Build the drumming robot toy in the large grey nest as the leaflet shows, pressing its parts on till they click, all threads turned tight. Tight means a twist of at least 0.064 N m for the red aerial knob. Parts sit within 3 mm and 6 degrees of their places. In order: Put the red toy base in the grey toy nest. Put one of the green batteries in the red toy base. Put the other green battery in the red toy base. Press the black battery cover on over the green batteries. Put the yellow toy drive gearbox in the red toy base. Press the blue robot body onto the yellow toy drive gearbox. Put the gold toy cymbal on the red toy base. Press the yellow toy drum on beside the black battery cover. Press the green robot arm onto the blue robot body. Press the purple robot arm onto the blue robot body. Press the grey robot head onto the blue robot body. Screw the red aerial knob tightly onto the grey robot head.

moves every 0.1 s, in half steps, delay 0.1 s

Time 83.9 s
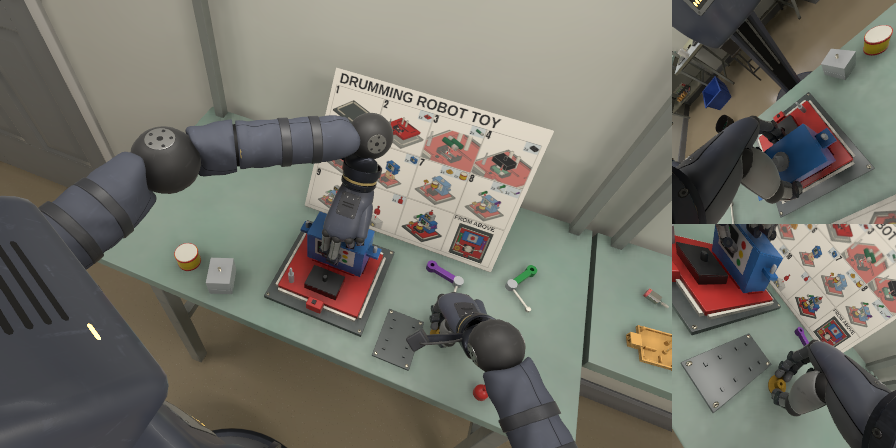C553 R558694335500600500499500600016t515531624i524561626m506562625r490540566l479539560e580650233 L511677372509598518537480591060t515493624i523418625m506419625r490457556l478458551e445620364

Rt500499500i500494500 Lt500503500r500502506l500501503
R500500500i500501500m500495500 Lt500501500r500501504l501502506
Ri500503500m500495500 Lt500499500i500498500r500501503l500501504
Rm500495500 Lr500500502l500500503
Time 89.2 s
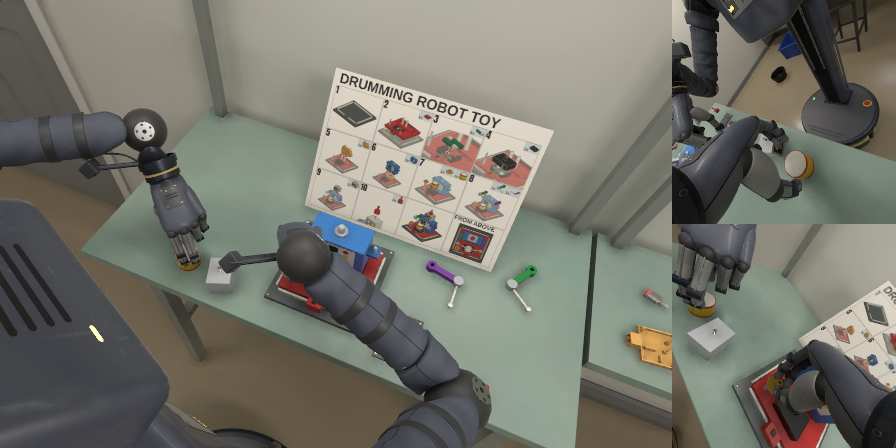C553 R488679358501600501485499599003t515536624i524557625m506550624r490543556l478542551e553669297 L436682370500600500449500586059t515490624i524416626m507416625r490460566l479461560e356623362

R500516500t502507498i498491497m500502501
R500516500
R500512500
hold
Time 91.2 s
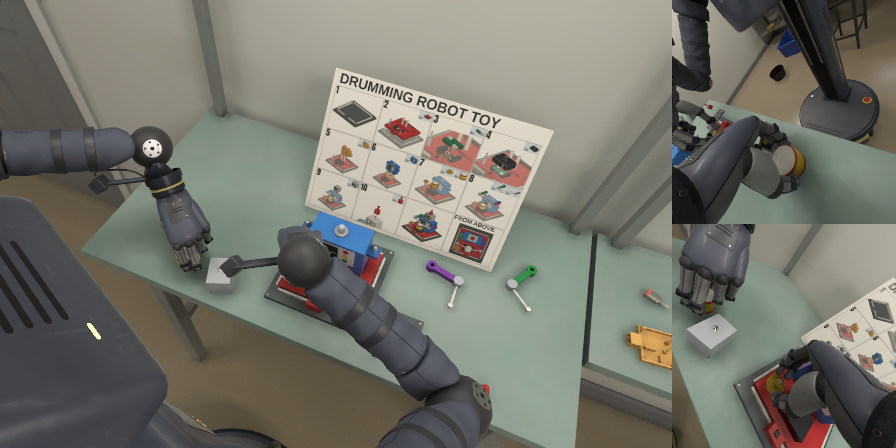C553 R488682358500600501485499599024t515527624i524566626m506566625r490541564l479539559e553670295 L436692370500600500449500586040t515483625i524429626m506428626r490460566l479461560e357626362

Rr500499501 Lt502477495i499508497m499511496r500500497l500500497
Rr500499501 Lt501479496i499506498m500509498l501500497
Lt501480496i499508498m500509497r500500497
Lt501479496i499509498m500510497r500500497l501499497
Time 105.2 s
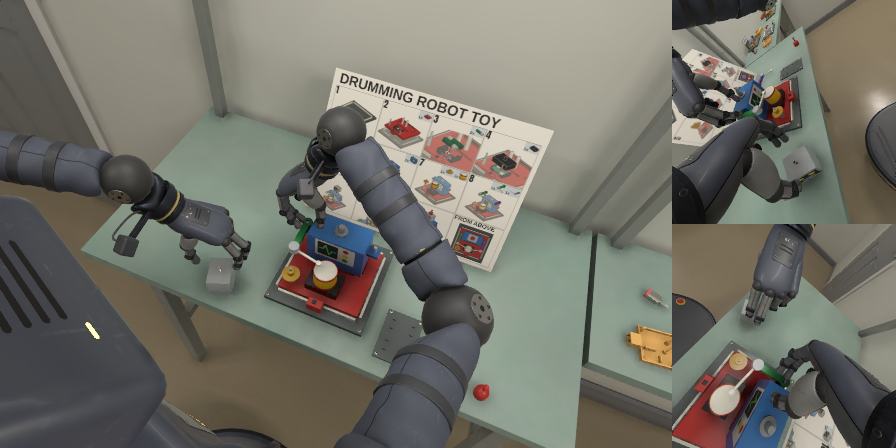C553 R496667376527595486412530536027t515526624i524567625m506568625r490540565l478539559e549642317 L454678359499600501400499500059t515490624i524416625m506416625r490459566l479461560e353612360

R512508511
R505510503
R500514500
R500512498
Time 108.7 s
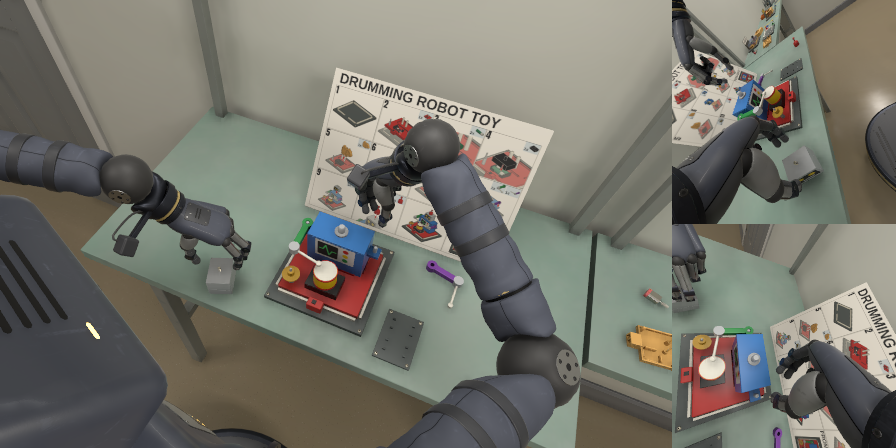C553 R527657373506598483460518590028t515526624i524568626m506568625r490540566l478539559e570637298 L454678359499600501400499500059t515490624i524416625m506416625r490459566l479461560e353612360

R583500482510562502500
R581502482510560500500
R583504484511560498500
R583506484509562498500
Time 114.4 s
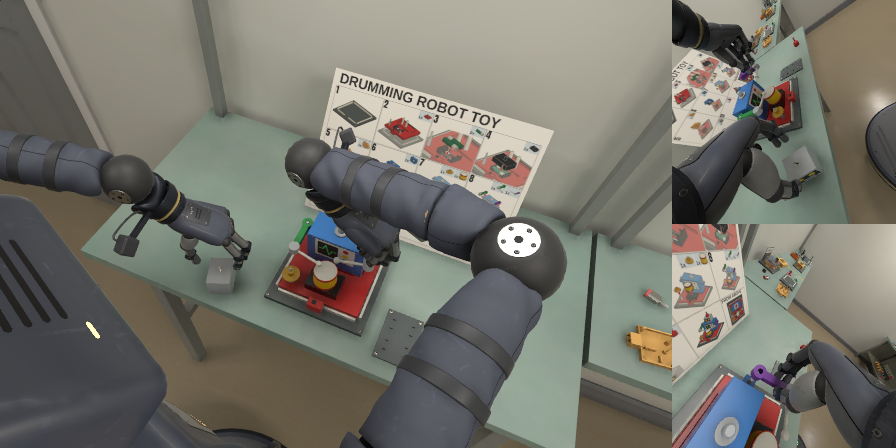C553 R524666357505600499592495462008t515535624i524557626m506557625r490542556l478542551e553600315 L454678359499600501400499500059t515490624i524416625m506416625r490459566l479461560e353612360

hold
R500500500
hold
hold
R500504500502502502500e500496498
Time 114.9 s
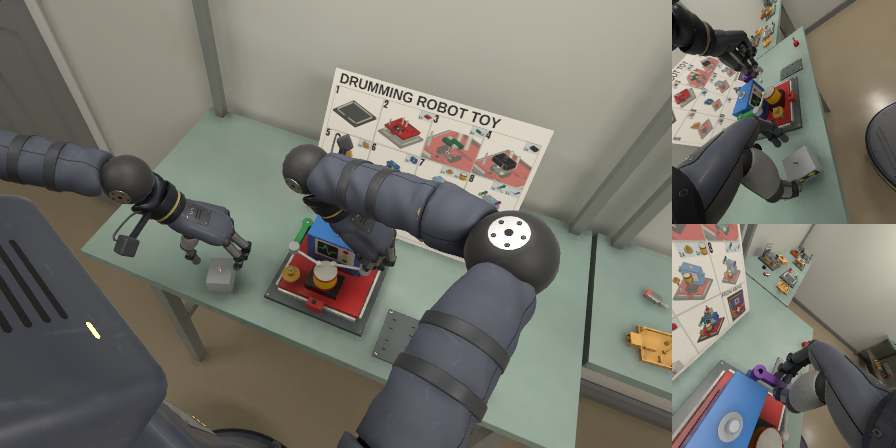C553 R523669357505600499592495462008t515535624i524557626m506557625r490542556l478542551e551599315 L454678359499600501400499500059t515490624i524416625m506416625r490459566l479461560e353612360

R500508498504502503500e498490498
R502506498e498490498
R502504500e494488501
R500504502e489486502
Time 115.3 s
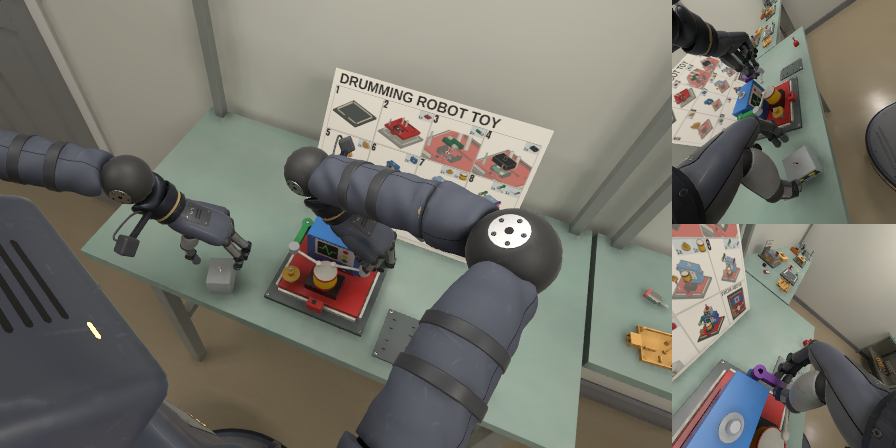C553 R523670357504600500592497461008t515535624i524557626m506557625r490542556l478542551e551597315 L454678359499600501400499500059t515490624i524416625m506416625r490459566l479461560e353612360

R498504502e489486502
R496502499e492486500
R499502496e492486500
R500506498
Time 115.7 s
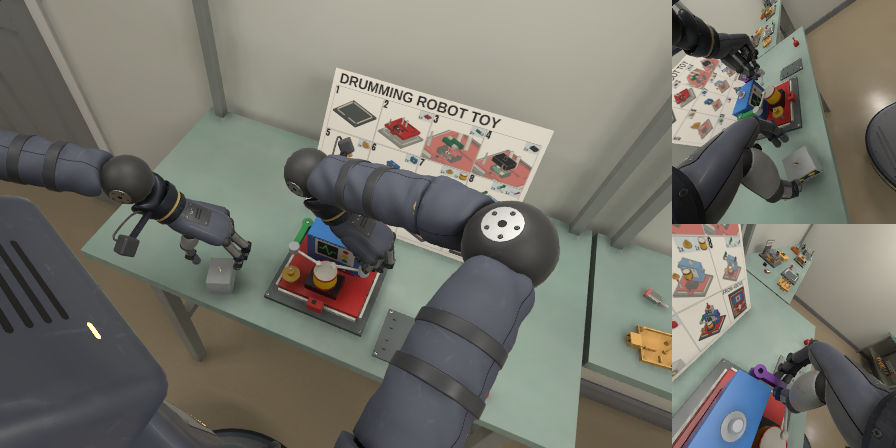C553 R523671358504600500592497461008t515535624i524557626m506557625r490542556l478542551e549595315 L454678359499600501400499500059t515490624i524416625m506416625r490459566l479461560e353612360

R502508500
R502506500
hold
hold
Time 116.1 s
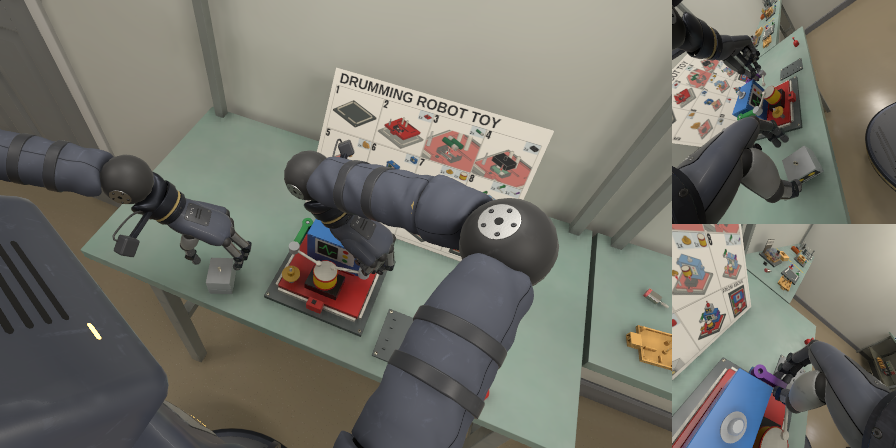C553 R523672357504600500592497461008t515535624i524557626m506558625r490542556l478542551e549595315 L454678359499600501400499500059t515490624i524416625m506416625r490459566l479461560e353612360

hold
R500500500
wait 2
R500506500496502501500
R500512500493502503500t501516495i499491497m500493497r500501500
Rt500506498i500497499m500497499r500501500
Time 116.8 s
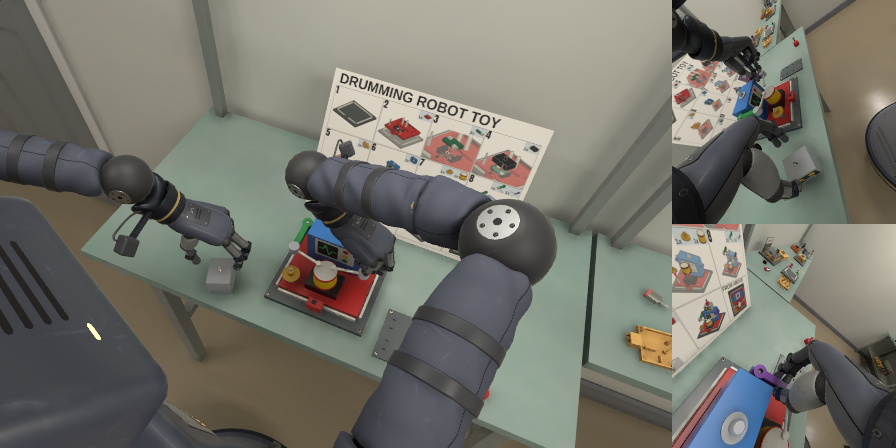C553 R523673357503600498592497460008t515535624i524557626m506558625r490542556l478542551e549595316 L454678359499600501400499500059t515490624i524416625m506416625r490459566l479461560e353612360

Rt500499500i500501500m500501500r500499500
Rt500498500i499502500m499502500r500499500
Rt500497500i499504500m500503500
Rt500496500i500504500m500504500
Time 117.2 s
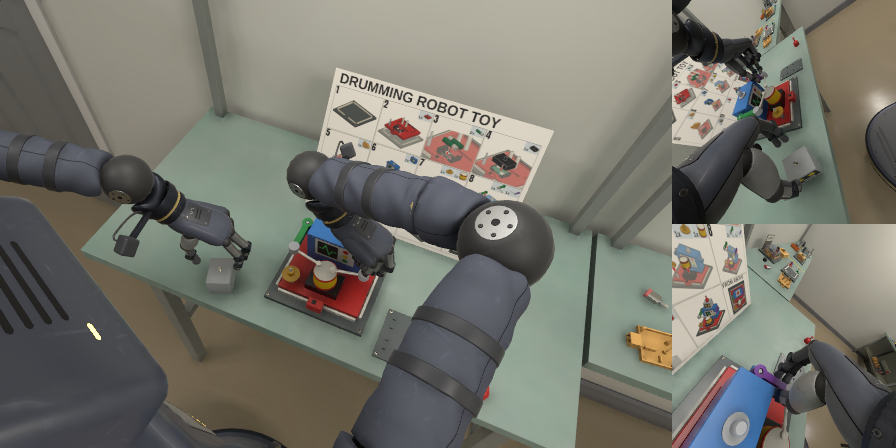C553 R523674357502600497592497460012t515532625i524559626m506560626r490542556l478542551e549596316 L454678359499600501400499500059t515490624i524416625m506416625r490459566l479461560e353612360

Rt500493500i500509500m500508500r500500503l500498504
R500500500r500499503l500499503
Rt500497500i500505500r500499507l501498506
Rl501500503
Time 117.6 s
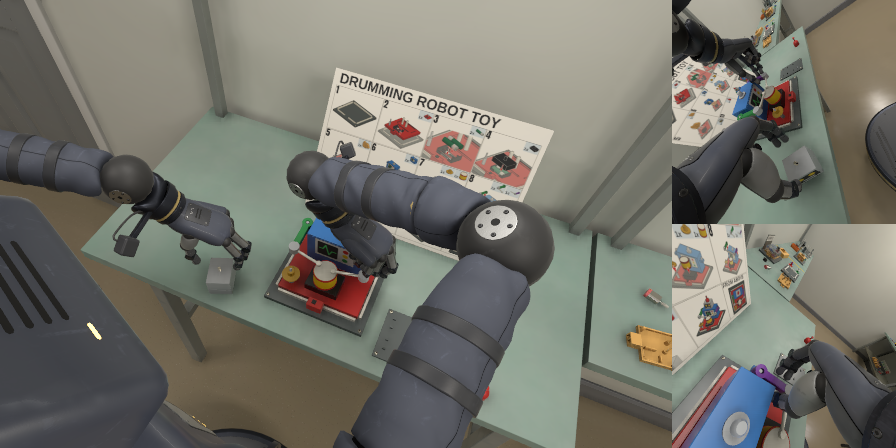C553 R523674357502600497592497460026t515526625i524567626m506567626r490541559l478541554e549596316 L454678359499600501400499500059t515490624i524416625m506416625r490459566l479461560e353612360

R500498500500500502500l500500503
R502486498503498513500r500499503l500500502e514478482
R506474499509498524500r500500502e532464464
R508468502514500533500r500500502e547470452
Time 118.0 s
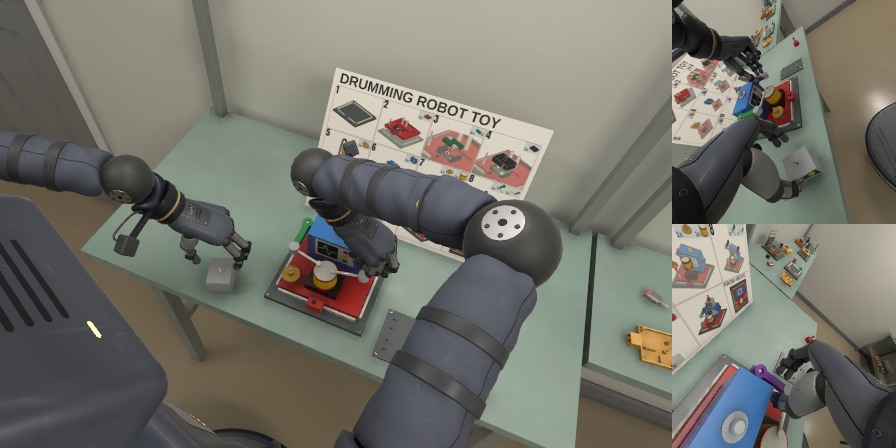C553 R523672358496600499592503461027t515526625i524568626m506568626r490540564l478540558e550595315 L454679359499600500400499500059t515490624i524416625m506416625r490459566l479461560e353612360

R506472509515500536500l501500501
R504482531512500531500r500500501
R500492549508500522500
R497500546504500511500l500499501
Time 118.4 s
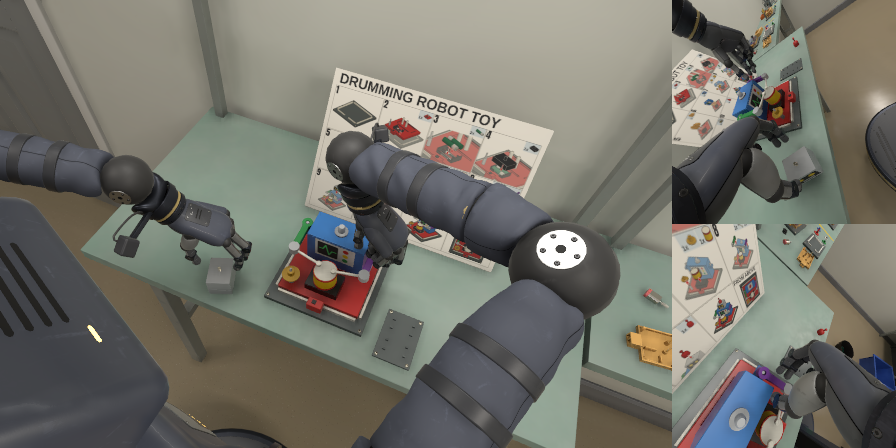C553 R523667364472596509588529463027t515526625i524568626m506568626r490540566l479540559e559593307 L454678359499600501400499500059t515490624i524416625m506416625r490459566l479461560e353612360

R495504534
R497508516
R499512504
R502514500
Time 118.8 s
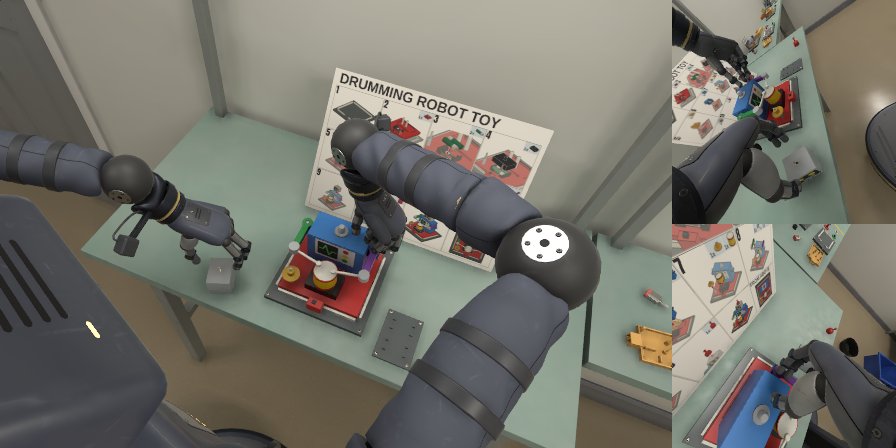C553 R522668368470595509588531463027t515526625i524568626m506568626r490540566l478539560e557594309 L454678359499600501400499500059t515490624i524416625m506416625r490459566l479461560e353612360

R500512500
Ri500501500
R498508500
hold
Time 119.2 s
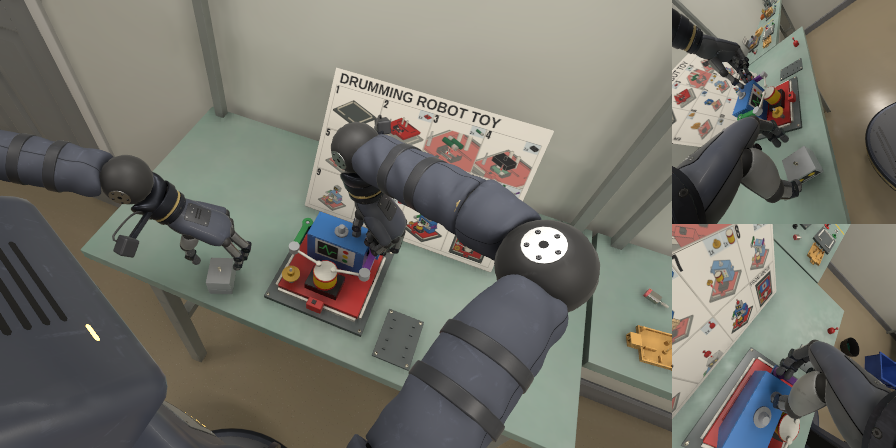C553 R523669368471595510588531463026t515526625i523566625m506568626r490540566l478539560e557595309 L454678359499600501400499500059t515490624i524416625m506416625r490459566l479461560e353612360

Ri500503501
hold
Ri501504501
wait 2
R496518499i501505501
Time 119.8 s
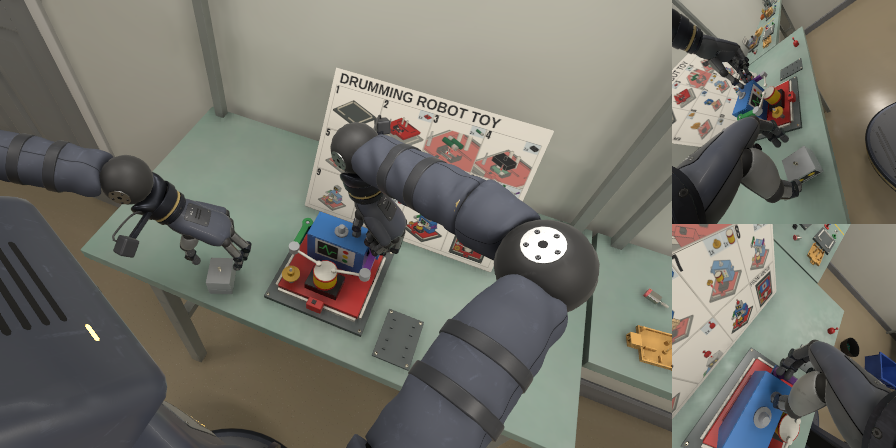C553 R523669368471595510588531463026t515526625i524566625m506568625r490540566l478539560e557595309 L454678359499600501400499500059t515490624i524416625m506416625r490459566l479461560e353612360

R494530501
R491536502m501501500
R489540502i501507502m501503501
R489540504i501509503
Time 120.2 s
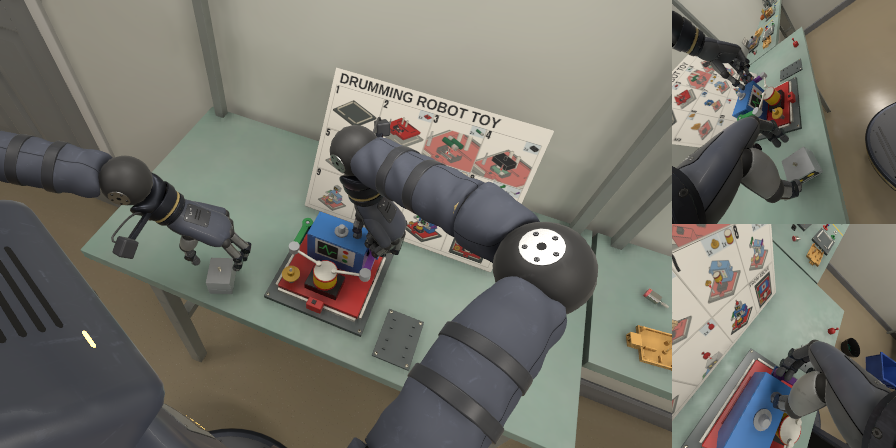C553 R523670368472596511588530463024t515526625i523564623m506565624r490540566l478539560e557596310 L454678358499600501400499500059t515490624i524416625m506416625r490459566l479461560e353612360

R487538503i501510504m501505502
Ri501511504
Ri501512504m501506503 L501502506
R487536503i501513504m500507503 L501506506
R493520503i502514504 L499524506498498502500
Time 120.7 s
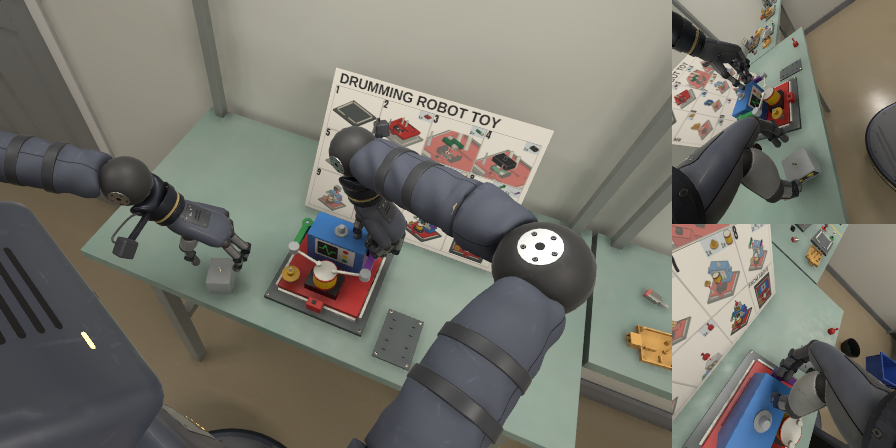C553 R523670368473596511588529463024t515526625i523564624m507565624r490540566l478539560e557596310 L454678358499600501400499500059t515490624i524416625m506416625r490459566l479461560e353612360

R502504500i502515504m500507503e508496491 L499544506498496502500
R504504499m500506502 L501550506
Ri502513503 L502544502t500496500i500504500m500504500
Ri502512502 L502532498t500495500i500503500m500502500
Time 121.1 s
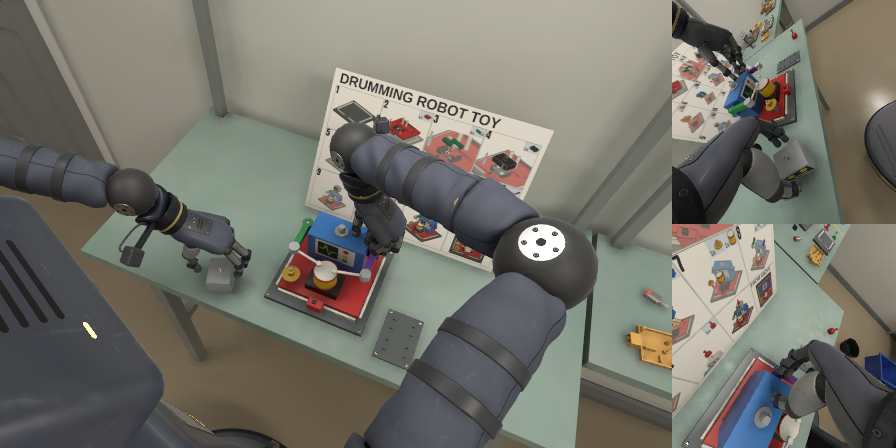C553 R523669368471595510588530463028t515526625i523568626m506570626r490540566l478539560e557595309 L453687359499600500400498498059t515490624i524416625m506416625r490459566l479461560e354615361

R507510497 L504522499t501487499i500506500m500505499r500500497l500500498
Rm500501500 L504512501t500495500i500505500m500505500r500501500l500500501
Rm500501500 L502506502t500496500i500505500l500500501
Ri502513501m500499500 Lt499498501i500505501m500504501r500500501l500500501
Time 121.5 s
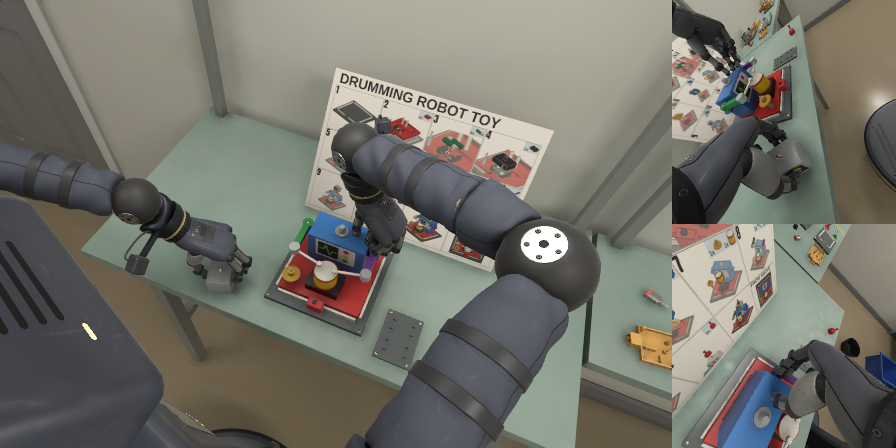C553 R523669368471595510588531463028t515526625i523567626m506571626r490540566l478539560e557595309 L454691359499600500400499499044t515481624i524423625m506422625r490460565l479461559e355617362

R504510499 L500500500i500504500m500504500
Ri502513500m500498500 Lt500501500i500499500m500505500
Lt501498500i500503500m500501500
Ri502513501 Lt501486497i499508499m500505499r500500499l500500498
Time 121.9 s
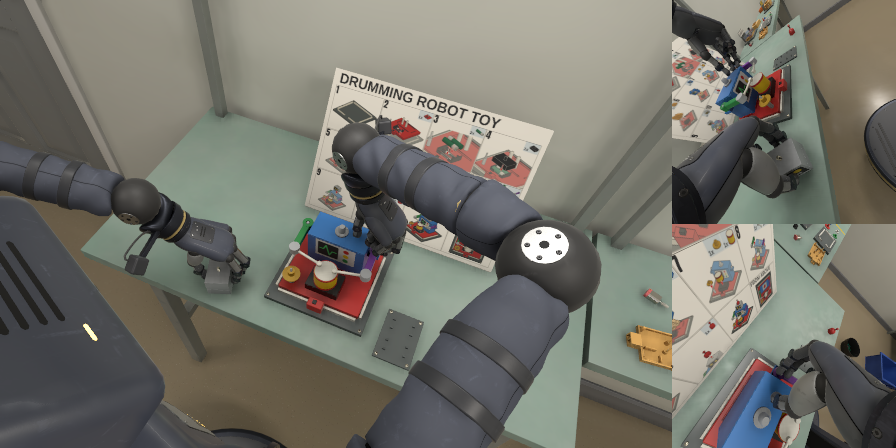C553 R523669368471595510588531463028t515526625i524568626m506569626r490540566l478539560e557595309 L454691359499600500400499499043t515482625i524425625m506425625r490460566l479461560e355617361

Ri502513501m500499499 Lt502474494i499513498m500509497r500500497l501500497
Lt502470492i499515497m500513496
Ri502512501 Lr500500497l501499497
Lt503471492i498517496m500514496r500500497
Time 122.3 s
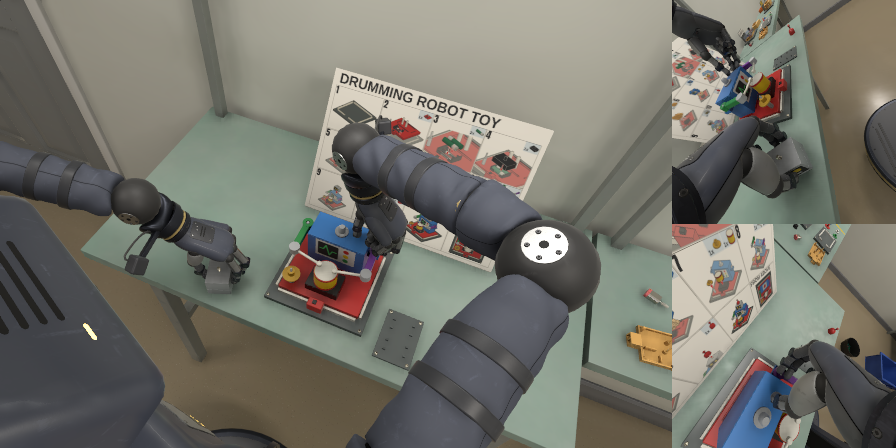C553 R523669368471595510588531463028t515526625i524569625m506568625r490540566l478539560e557595309 L454691359499600500400499499038t515479624i524426626m506426625r490460563l479461557e355617361

Ri502511502 Ll500500498
Lt503471491i498516496r500500497l500500498
hold
Lr500499497l500499498
hold
Ri501511502 L504500503
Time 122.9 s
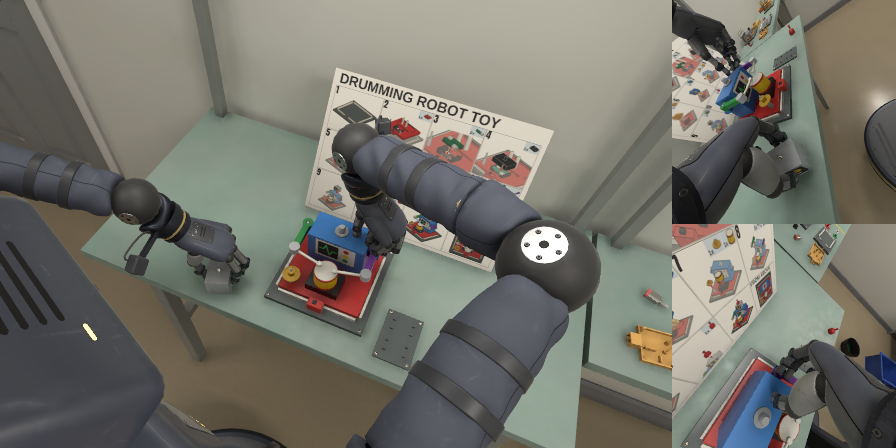C553 R523669368471595510588531463028t515526625i524569625m506568625r490540566l478539560e557595309 L454691359499600500400499499038t515479624i524427626m507426625r490460559l479460553e355617361

Lr500499498l500499498
hold
Ri501510502
Lt504471491r499499499
Ri502510502
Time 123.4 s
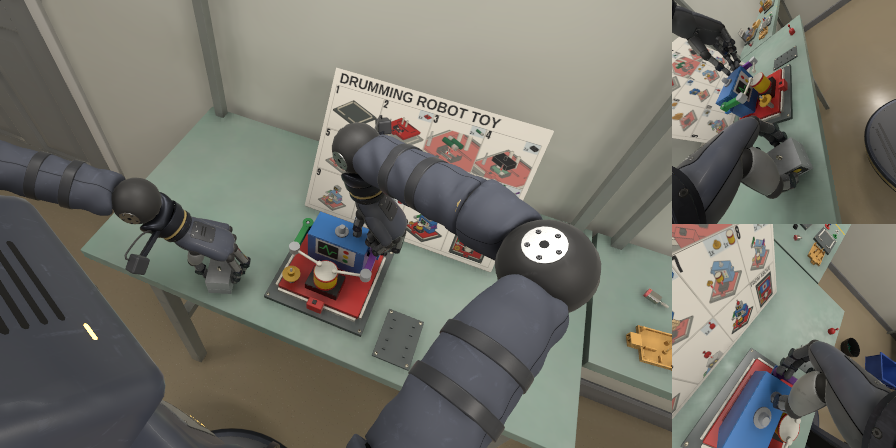C553 R523669368471595510588531463027t515526625i524568626m506568625r490540566l478539560e557595309 L454691359499600500400499499038t515479624i524427626m507426625r490459556l478459551e355617362

R507498493500498500500
R516480483500494500500
R524472474500478500500
R524482472499456496500i499496499
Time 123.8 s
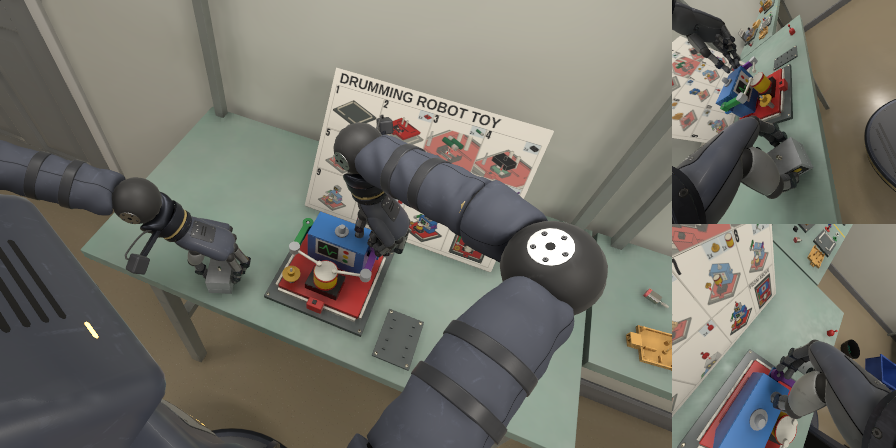C553 R525668367471595509589531465031t515526625i525576627m506568625r490540566l478539560e559594307 L454691359499600500400499499038t515479624i524427626m507426625r490458556l478459551e355617362

R524496470499442494500i498491498 L502484498
R527506467500436492500e534490456 L506456501e500474498
R532508464502436492500i499495499e537492448 L519426506500492500500e505462503
R535508458501436494500e543500441 L535404507500478500500e519456508
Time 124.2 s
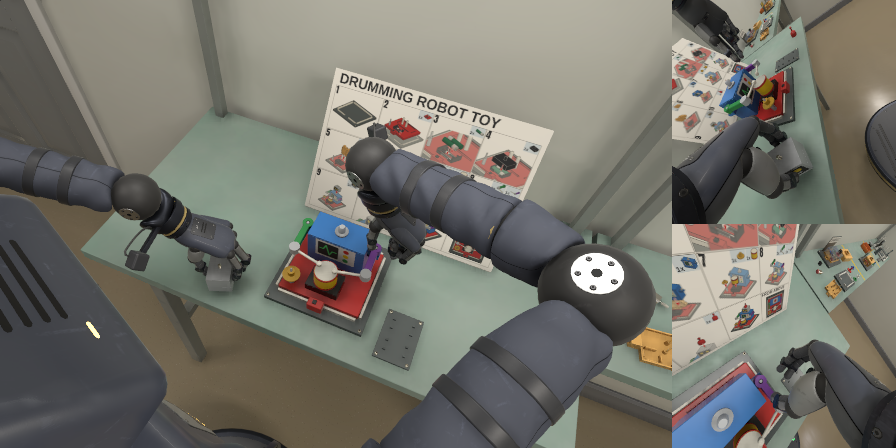C553 R530666360473596498596527501028t515526625i524570626m506568625r490540566l478539560e566591299 L455687360499600500400499498038t515479624i524427626m507426625r490458556l478459551e355615361

R536508456501436494500e546506434 L545394507500470500500e532450513
R536510456503436495500e545510428 L549394510500468500500e540444514
R533510458505436495500 L556400514500464500500e556440518
R534508456505436495500 L568408518500458500500e573436521
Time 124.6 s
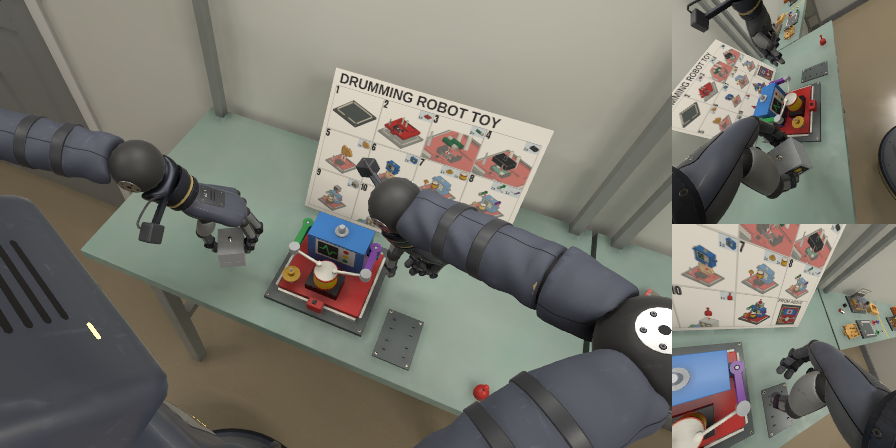C553 R538668351481597489586522546027t515526625i523568626m506568625r490540566l478539560e575592285 L463666361499600500402499480038t515479624i524427626m507426625r490458556l478459551e361604364

R536510456505436495500 L580426518500452500500e593440523
R536510456505436495500 L594448521500446500500e614442521
R536510456505434495500 L600476522500442500500e631452517
R536510456505434497500e524554391 L601498525500440500500e641464510
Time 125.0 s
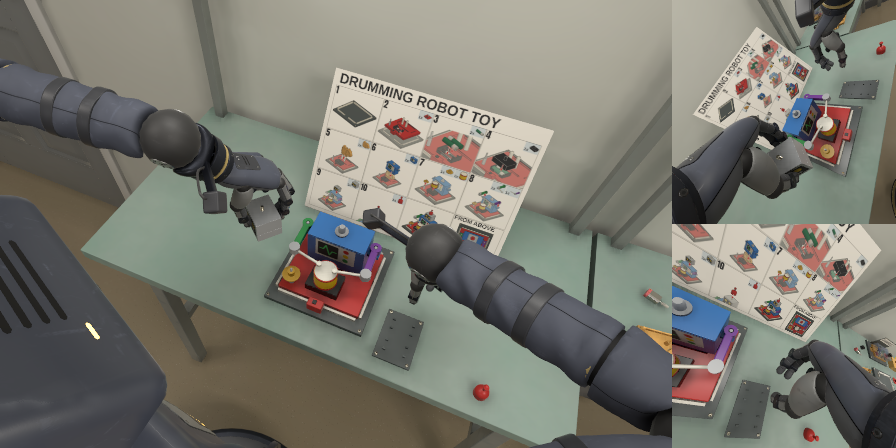C553 R545670341491599486556517581027t515526625i523568626m506568625r490540566l478539560e584598265 L480650366499600499415498447038t515479624i524427626m507426625r490458556l478459551e380592368

R536508454506436499500e517564387 L599516524500440500500
R536508454506436499500 L595524524500442498500
R536510454506434499500 L582526519502448498500
R534510454506434499500 L560524514502458500500
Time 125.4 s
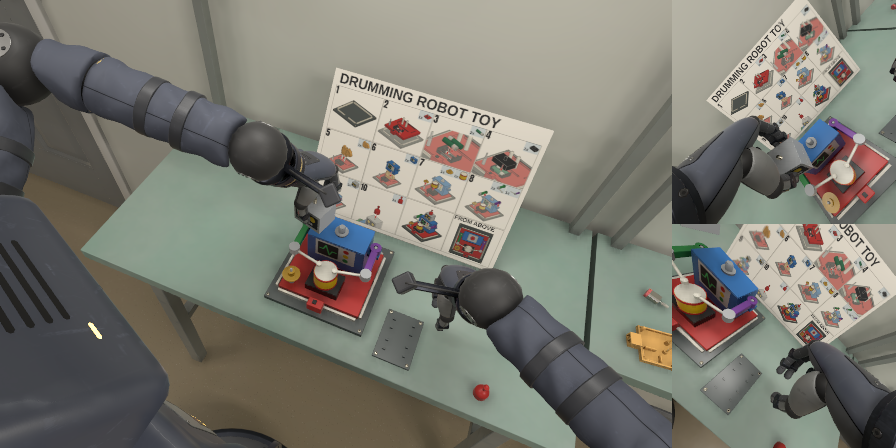C553 R553672332499599488513512598027t515526625i523568626m506568625r490540566l478539560e587609242 L501651371499600498445498417038t516479624i524427626m507426625r490458556l478459551e410587369

R534508454508436502500 L538524512500472500500
R536508456506434501500 L521528506
R536510456505434503500 L509524504500496498500
R536510456505434503500
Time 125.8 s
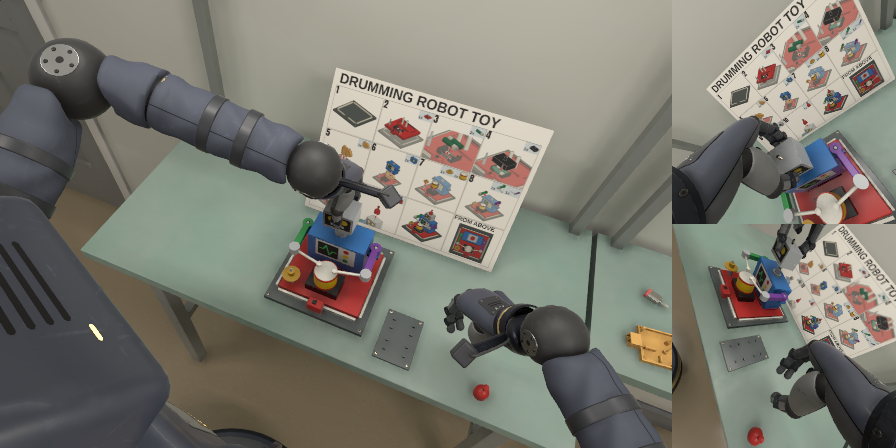C553 R561674322502600493466507594027t515526625i523568626m506568625r490540566l478539560e585618226 L511657373499600498464498407038t516479624i524427626m507426625r490458556l478459551e425590367

R533508458505434503500
R530508463505434505500
R525510468503442505500
R522512474504454503500
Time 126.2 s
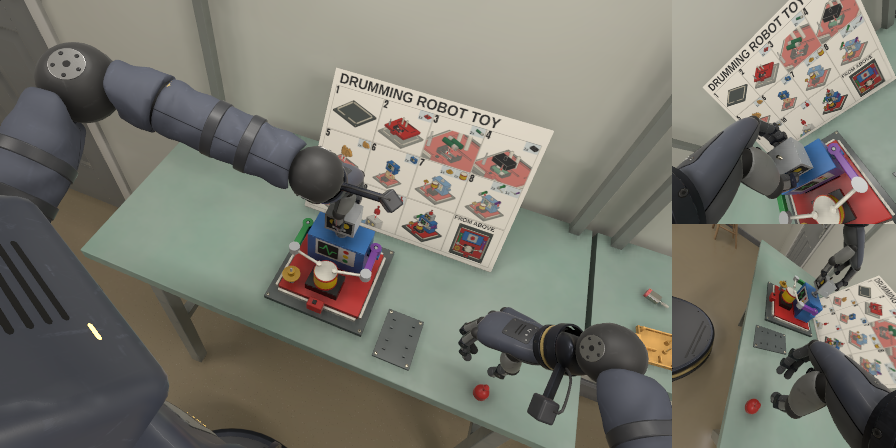C553 R568676314501600499426502568027t515526625i523568626m506568625r490540566l478539560e583620222 L511658373500600499465499406038t516479624i524427626m507426625r490458556l478459551e425591367

R517520479502470500500
R511528484
R506526489
R503514495 L500500500
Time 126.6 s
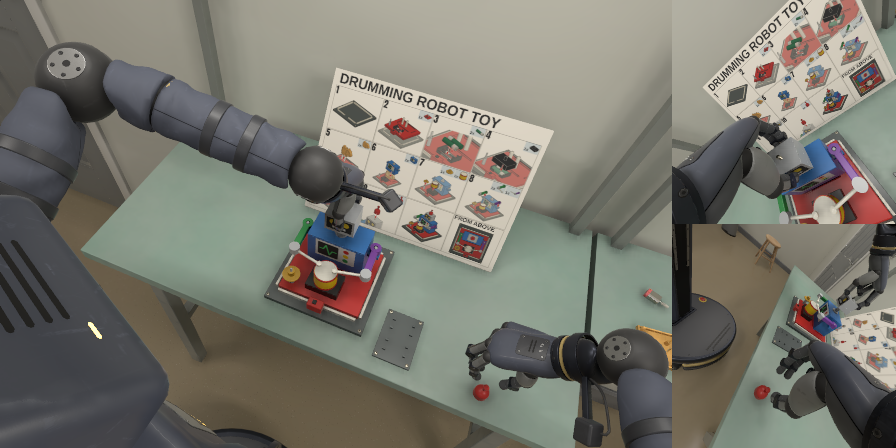C553 R572680309500600500413500549027t515526625i523568626m506568625r490540566l478539560e584620224 L511658373500600499465499406038t516479624i524427626m507426625r490458556l478459551e425591367

R502504500500500500500
hold
hold
hold
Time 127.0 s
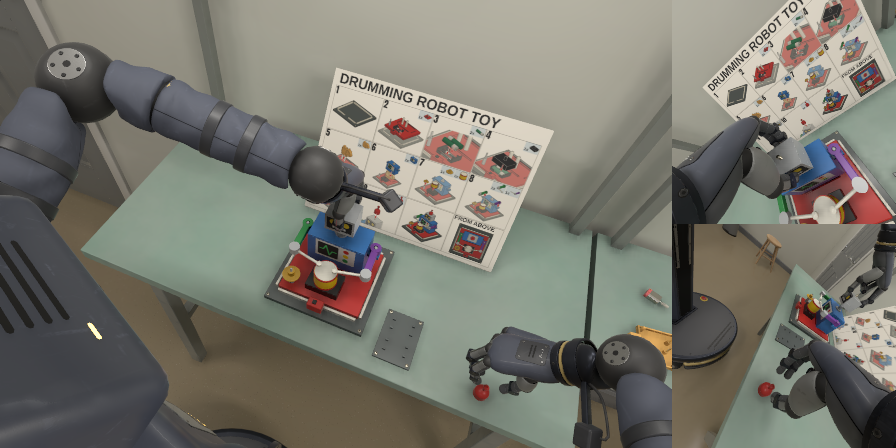C553 R573682309500600500413500549027t515526625i523568626m506568625r490540566l478539560e584620224 L511659373500600499465499406038t516479624i524427626m507426625r490458556l478459551e425591367

hold
hold
L498498500
L496498497
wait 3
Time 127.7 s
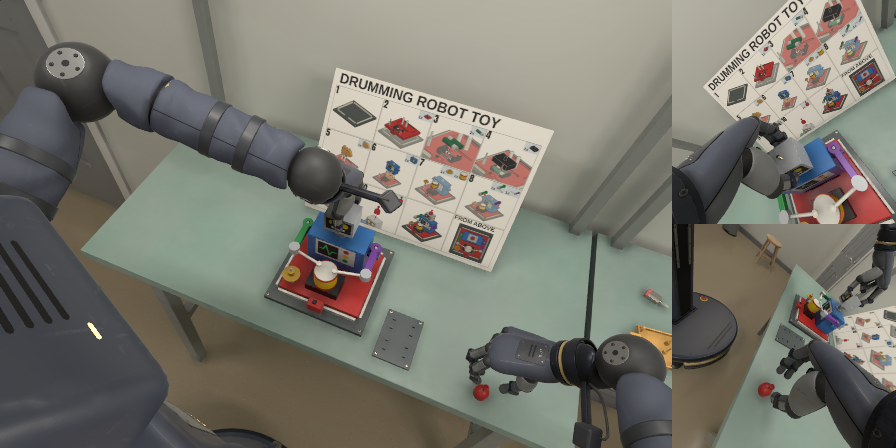C553 R573682309500600500413500549027t515526625i523568626m506568625r490540566l478539560e584620224 L511658373500600499465499406038t516479624i524427626m507426625r490458556l478459551e425591367

Rt500499500i500502500m500499500
Rt500491501i499511502m499492496
Rt500478502i496524502m499479478
Rt500468500i494532499m499477461
Rt500470497i494526496m501487459
Ri495515496m501496471
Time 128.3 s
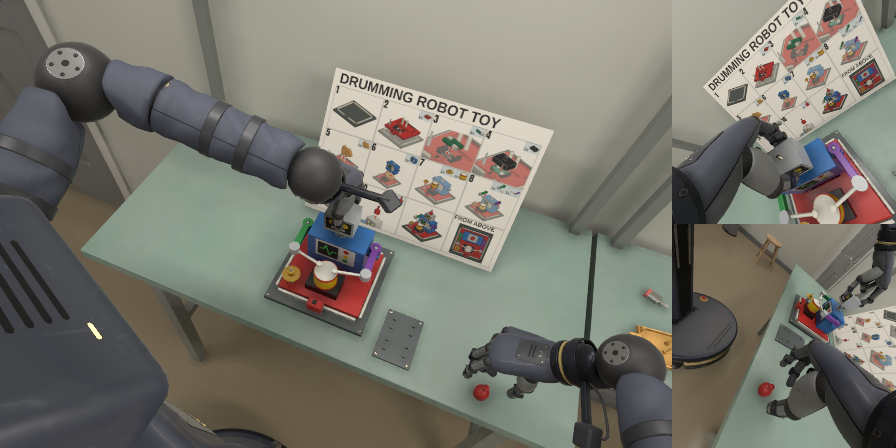C553 R573682309500600500413500549048t515506627i520591628m505548604r490540566l478539560e584620224 L511658373500600499465499406038t516479624i524427626m507426625r490458556l478459551e425591367

Rm501500487
Rm500499495
hold
hold
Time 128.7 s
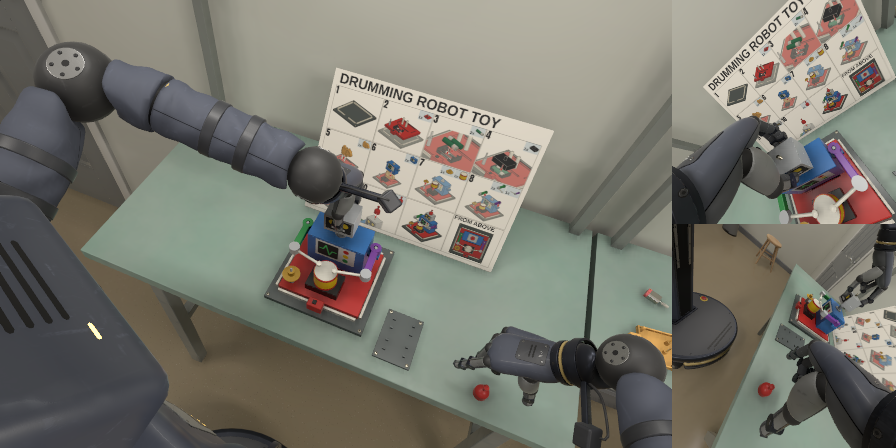C553 R573682309500600500413500549072t515488623i515606624m506544575r490540566l478539560e584620224 L511658373500600499465499406038t516479624i524427626m507426625r490458556l478459551e425591367

Rt501513502i500492502 L500504500502502502500
Rt501517502i500489502 L500508500504502503500
Rt500515501i500489501 L500512500
Rt500511500i500488500 L500510498
Rt500510500i500489500 L500508500
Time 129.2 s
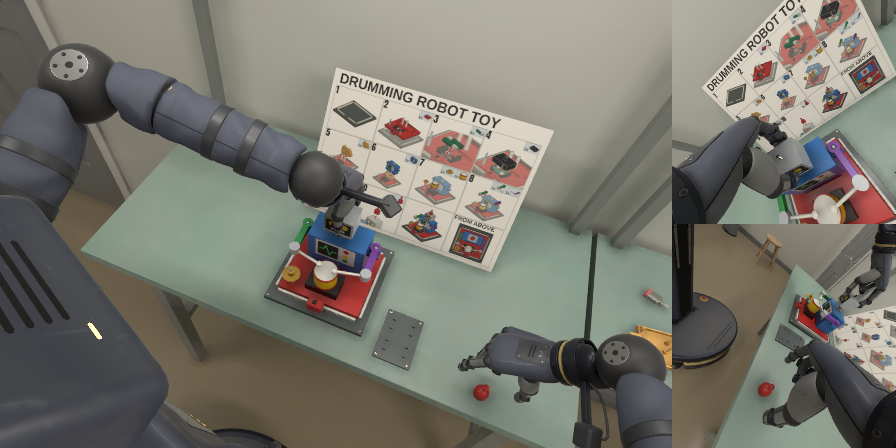C553 R573682309500600500413500549050t515504625i515594626m506544575r490540566l478539560e584620224 L511661373498600500464500407038t516479624i524427626m507426625r490458556l478459551e426591367

Rt500513500i500489500 L500508500e502498498
Rt500512500i500489500
Rt500509500i500489500
Rt500500499i500497500m500500499
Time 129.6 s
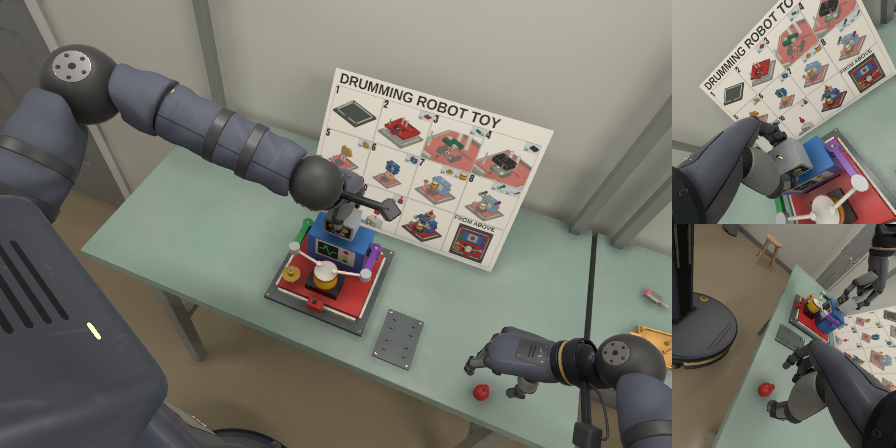C553 R573682309500600500413500549032t515516625i515582626m506544575r490540566l478539560e584620224 L511662373499600500464500407038t516479624i524426626m507426625r490458556l478459551e426591367

Rt501510498i501488498m500500497r500500498l500501498
Rt500499500i500497500m501500500r501500500l501500500
Rt501510499i501487498m500500499r500500499l501500499 Lt502472492r500499500
Rt499498500i499501500m500500501r500500501l500500501 L498512500
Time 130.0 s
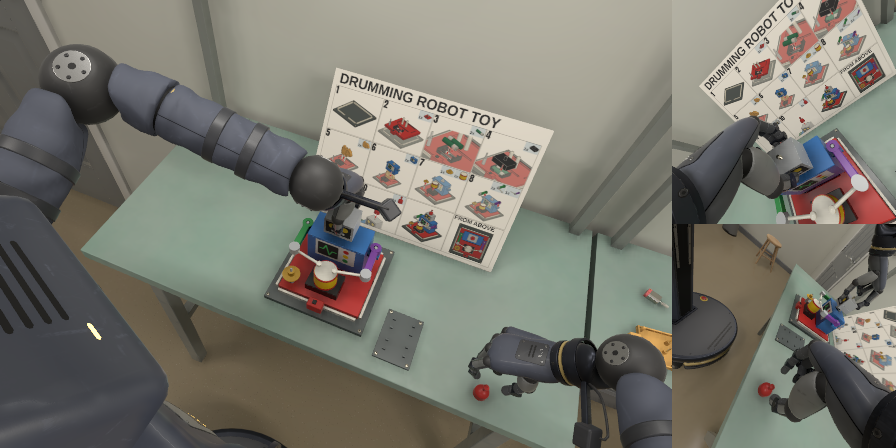C553 R573682309500600500413500549019t516523624i516571625m506544573r490540565l478539559e584620224 L511662373499600500464500407038t516479624i524426626m507426625r490458556l478459551e426591367

Rt499499500i499502500m500500501 L498524500
Rl500500501 L498532500
L498536500
L498536500
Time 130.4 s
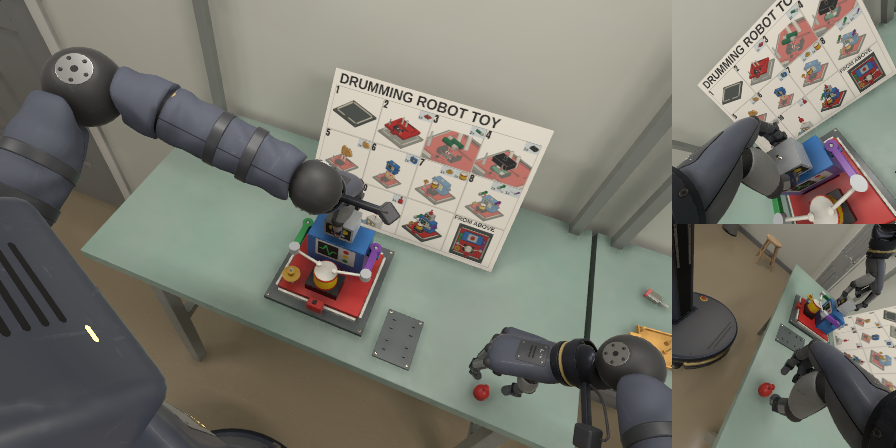C553 R573682308500600500413500549021t515522624i515572625m506544574r490540566l479539560e584620224 L511663373500600501464501407038t515480624i524427625m507426625r490457556l478459551e427593368

hold
hold
hold
R502524502 L498512500t502473493i498514497m499512497
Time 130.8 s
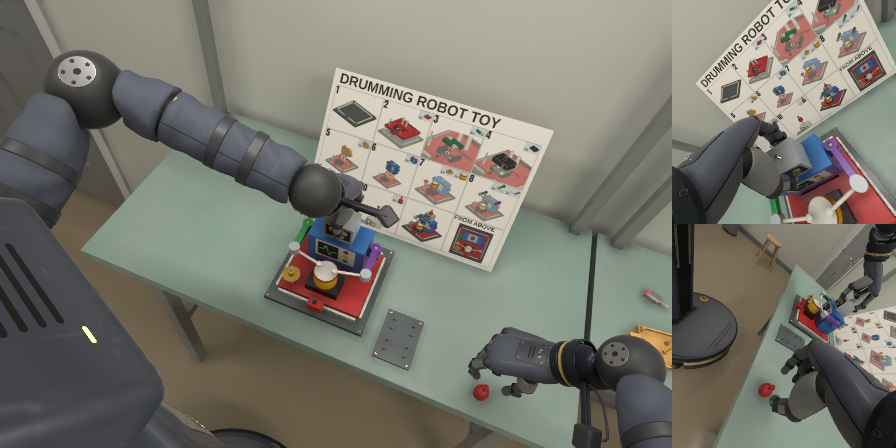C553 R572682308500600500413500549022t515521624i515572625m506544574r490540566l479539560e584620224 L511665373500600501464501407038t515480624i524427625m507426624r490457556l478459551e427593368

R500546502 L500502500t502481496i499510498m499508498
R500550502 L500502500t500494499i500504499m500503499
R500542500t500502500i500498500 Lt500501500i500499500m500499500
R500532498t500504500i500497500m500500499l500500499 Lt500502500i500498500m501498500
